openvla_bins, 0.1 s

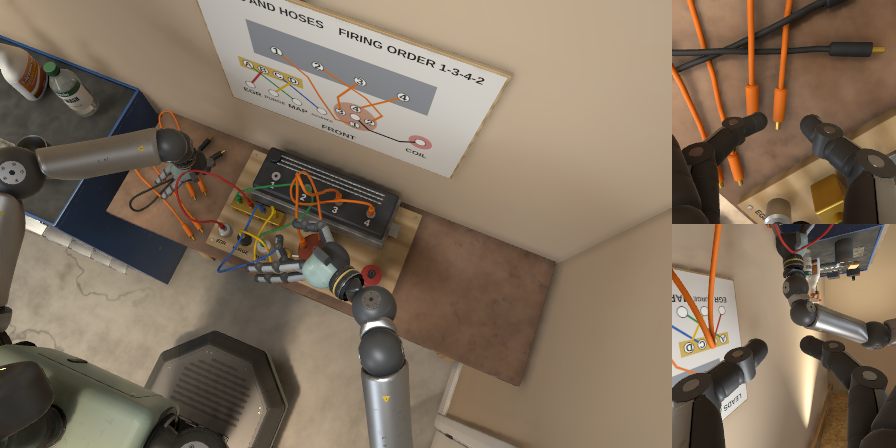R -90 18 941, -66 -54 52, -71 68 -21, 26, tips 0 -23 145, 23 103 129, 0 21 147, -23 103 129. L -385 -137 1327, -9 17 98, 89 -43 15, 27, tips 0 23 145, 23 -100 132, 0 -22 146, -23 -102 130. Base. Camera 1309, 0 -29 -96

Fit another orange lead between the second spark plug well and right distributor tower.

128 128 128 128 128 128 53 128 128 128 128 128 128 128 128 128 128 128 128 128 128 129 128 128 128 54 128 128 128 128 128 128 128 128 128 128 128 128 128 128 128
